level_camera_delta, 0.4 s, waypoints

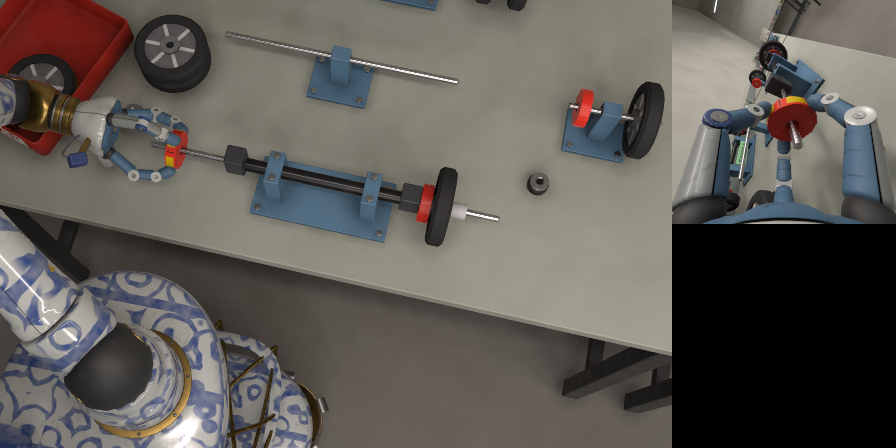R -247 1198 508, 96 14 -24, -13 99 4, 50, tips 0 -24 146, 34 18 147, -32 19 146. Base. Camera 1293, 0 95 30, 100 0 0

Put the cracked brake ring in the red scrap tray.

R424496529503501507485t500514493i477489492m521489492 B500500500
